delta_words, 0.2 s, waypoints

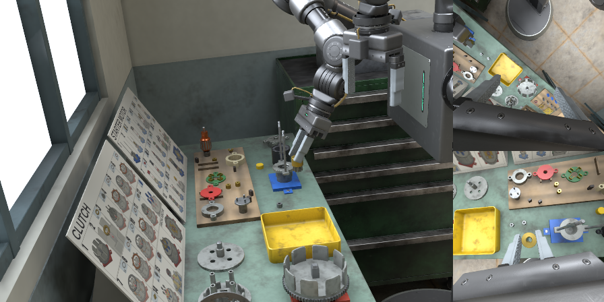R 124 559 1265, -49 87 -11, -21 0 98, 29. L 254 329 1013, 0 100 0, 53 0 -85, 110. Base. Camera 1490, -4 39 92, 99 10 0

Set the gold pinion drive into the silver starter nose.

R right 21 up 5 away 50 cw 3 close 29 L right 0 B500500500
